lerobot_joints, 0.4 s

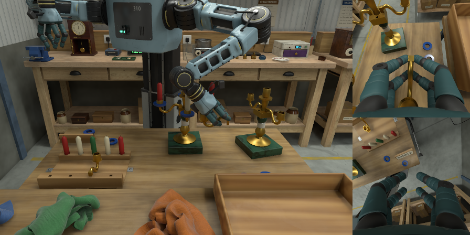R joints 93 70 -70 134 -73 106 -33, 333 -228 423, 0 0 -100, 15 -99 0, 19, tips 18 -18 131, 19 18 131, -19 18 131, -19 -17 131. L joints 63 86 -99 125 -118 106 76, 223 460 203, -44 54 -72, 83 55 -9, 5, tips 19 10 129, 19 -11 130, -19 -6 130, -19 3 127. Torso joints 810. Base. Camera 1000 696 574, -80 -44 -42, -48 88 1
{"right_j1.pos": 92.6, "right_j2.pos": 69.8, "right_j3.pos": -69.6, "right_j4.pos": 133.6, "right_j5.pos": -73.0, "right_j6.pos": 105.6, "right_j7.pos": -32.5, "right_grip.pos": 17, "right_thumb_x.pos": 18.2, "right_thumb_y.pos": -17.6, "right_thumb_z.pos": 131.1, "right_index_x.pos": 18.6, "right_index_y.pos": 17.9, "right_index_z.pos": 130.7, "right_middle_x.pos": -18.6, "right_middle_y.pos": 17.8, "right_middle_z.pos": 131.3, "right_ring_x.pos": -18.6, "right_ring_y.pos": -17.4, "right_ring_z.pos": 131.1, "left_j1.pos": 63.4, "left_j2.pos": 86.0, "left_j3.pos": -99.1, "left_j4.pos": 124.6, "left_j5.pos": -118.5, "left_j6.pos": 106.2, "left_j7.pos": 76.2, "left_grip.pos": 4, "left_thumb_x.pos": 18.9, "left_thumb_y.pos": 10.2, "left_thumb_z.pos": 129.1, "left_index_x.pos": 18.6, "left_index_y.pos": -10.8, "left_index_z.pos": 129.8, "left_middle_x.pos": -18.6, "left_middle_y.pos": -6.0, "left_middle_z.pos": 130.1, "left_ring_x.pos": -18.6, "left_ring_y.pos": 2.7, "left_ring_z.pos": 127.2, "t1.pos": 809.9, "forward.pos": 0.0, "left.pos": 0.0, "turn_left.pos": 0.0}

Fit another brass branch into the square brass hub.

{"right_j1.pos": 92.6, "right_j2.pos": 69.7, "right_j3.pos": -69.6, "right_j4.pos": 133.5, "right_j5.pos": -73.0, "right_j6.pos": 105.7, "right_j7.pos": -32.5, "right_grip.pos": 17, "right_thumb_x.pos": 18.2, "right_thumb_y.pos": -17.8, "right_thumb_z.pos": 131.1, "right_index_x.pos": 18.6, "right_index_y.pos": 17.5, "right_index_z.pos": 130.9, "right_middle_x.pos": -18.6, "right_middle_y.pos": 18.1, "right_middle_z.pos": 131.4, "right_ring_x.pos": -18.6, "right_ring_y.pos": -17.4, "right_ring_z.pos": 131.3, "left_j1.pos": 60.7, "left_j2.pos": 106.7, "left_j3.pos": -106.1, "left_j4.pos": 133.5, "left_j5.pos": -120.4, "left_j6.pos": 101.3, "left_j7.pos": 77.2, "left_grip.pos": 0, "left_thumb_x.pos": 18.5, "left_thumb_y.pos": -15.4, "left_thumb_z.pos": 113.3, "left_index_x.pos": 18.6, "left_index_y.pos": 27.4, "left_index_z.pos": 100.8, "left_middle_x.pos": -18.6, "left_middle_y.pos": 29.9, "left_middle_z.pos": 100.1, "left_ring_x.pos": -18.6, "left_ring_y.pos": -26.8, "left_ring_z.pos": 104.0, "t1.pos": 809.5, "forward.pos": -0.3, "left.pos": 0.1, "turn_left.pos": 0.0}
